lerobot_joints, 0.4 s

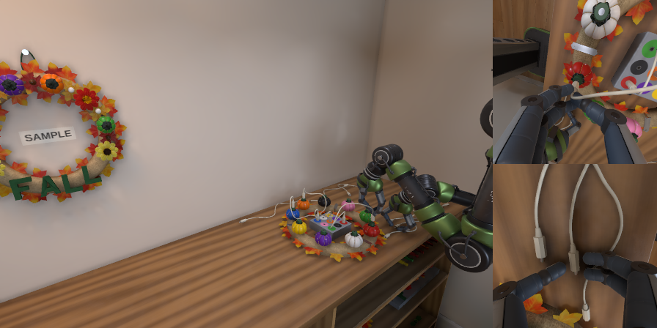R joints -46 -5 112 -28 -75 -138, 396 29 0, 4 0 -100, -100 -6 -4, 22, tips 0 -20 130, 12 19 131, -12 19 129. L joints 1 -3 137 -1 -104 -166, 406 206 139, -14 -15 -98, 96 21 -17, 0, tips 0 2 143, 12 -10 147, -12 -1 145. Torso joints 613. Base. Camera -94 1071 630, 81 -49 -31, -53 -85 -3
{"right_j1.pos": -45.9, "right_j2.pos": -5.4, "right_j3.pos": 112.3, "right_j4.pos": -28.1, "right_j5.pos": -75.0, "right_j6.pos": -137.8, "right_grip.pos": 17, "right_thumb_x.pos": 0.0, "right_thumb_y.pos": -20.2, "right_thumb_z.pos": 129.6, "right_index_x.pos": 11.5, "right_index_y.pos": 19.1, "right_index_z.pos": 130.6, "right_middle_x.pos": -11.5, "right_middle_y.pos": 18.6, "right_middle_z.pos": 129.3, "left_j1.pos": 0.8, "left_j2.pos": -3.1, "left_j3.pos": 137.3, "left_j4.pos": -0.7, "left_j5.pos": -103.6, "left_j6.pos": -165.6, "left_grip.pos": 0, "left_thumb_x.pos": 0.0, "left_thumb_y.pos": 2.3, "left_thumb_z.pos": 143.4, "left_index_x.pos": 11.5, "left_index_y.pos": -9.8, "left_index_z.pos": 147.3, "left_middle_x.pos": -11.5, "left_middle_y.pos": -1.3, "left_middle_z.pos": 144.6, "t1.pos": 612.5, "forward.pos": 0.0, "left.pos": 0.0, "turn_left.pos": 0.0}

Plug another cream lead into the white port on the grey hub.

{"right_j1.pos": -46.0, "right_j2.pos": -5.5, "right_j3.pos": 111.8, "right_j4.pos": -28.1, "right_j5.pos": -74.5, "right_j6.pos": -137.5, "right_grip.pos": 18, "right_thumb_x.pos": 0.0, "right_thumb_y.pos": -20.2, "right_thumb_z.pos": 129.8, "right_index_x.pos": 11.5, "right_index_y.pos": 19.0, "right_index_z.pos": 130.7, "right_middle_x.pos": -11.5, "right_middle_y.pos": 19.5, "right_middle_z.pos": 131.2, "left_j1.pos": 0.7, "left_j2.pos": -3.4, "left_j3.pos": 136.8, "left_j4.pos": -0.7, "left_j5.pos": -103.1, "left_j6.pos": -165.5, "left_grip.pos": 0, "left_thumb_x.pos": 0.0, "left_thumb_y.pos": -19.0, "left_thumb_z.pos": 130.1, "left_index_x.pos": 11.5, "left_index_y.pos": 13.2, "left_index_z.pos": 135.2, "left_middle_x.pos": -11.5, "left_middle_y.pos": 14.1, "left_middle_z.pos": 136.4, "t1.pos": 611.5, "forward.pos": 0.0, "left.pos": -0.1, "turn_left.pos": 0.0}
